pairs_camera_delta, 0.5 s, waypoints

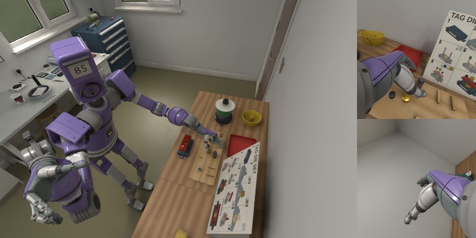R -250 153 406, 96 -6 -26, -16 67 -73, 96, tips 15 -12 123, 21 106 124, 4 106 125, -13 107 122. L 219 178 1106, 23 97 1, -97 22 -12, 46, tips 15 -4 125, 15 -86 125, 6 -43 74, -10 -40 66. Base. Camera 1009, -7 -69 -72

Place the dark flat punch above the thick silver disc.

R: position x=+0 y=+0 z=+0 | L: position x=+2 y=+5 z=+3 grip=-23 thumb thumb_x=+0 thumb_y=-14 thumb_z=-1 index index_x=+0 index_y=+15 index_z=+0 middle middle_x=+0 middle_y=+0 middle_z=+0 ring ring_x=+0 ring_y=+0 ring_z=+0 | base forward=+0 left=+0 turn_left=+0.0
